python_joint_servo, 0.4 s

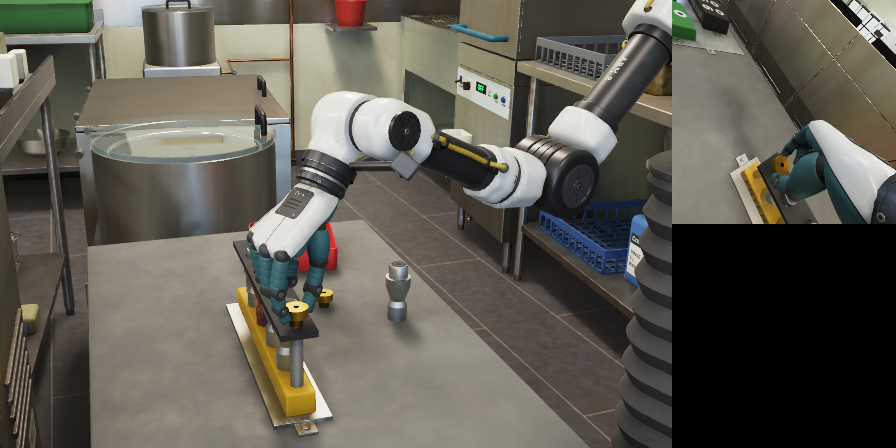R joints 40 4 76 10 -79 -11, 635 -246 138, 0 -1 -100, 98 18 0, 11, tips 15 28 124, 16 64 126, 6 44 70, -9 40 61, -21 40 56. Torso joints 386. Base. Camera 1088 447 538, -56 -76 -34, -81 59 0
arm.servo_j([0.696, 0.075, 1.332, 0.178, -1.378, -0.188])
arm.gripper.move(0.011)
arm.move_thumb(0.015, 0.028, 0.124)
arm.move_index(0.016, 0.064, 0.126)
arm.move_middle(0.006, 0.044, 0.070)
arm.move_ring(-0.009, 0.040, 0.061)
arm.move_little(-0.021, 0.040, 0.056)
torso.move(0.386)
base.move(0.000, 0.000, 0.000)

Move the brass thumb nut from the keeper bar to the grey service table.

arm.servo_j([0.887, 0.196, 1.039, 0.667, -1.537, -0.924])
arm.gripper.move(0.000)
arm.move_thumb(0.016, 0.044, 0.120)
arm.move_index(0.018, 0.048, 0.120)
arm.move_middle(0.006, 0.044, 0.065)
arm.move_ring(-0.009, 0.040, 0.058)
arm.move_little(-0.021, 0.040, 0.053)
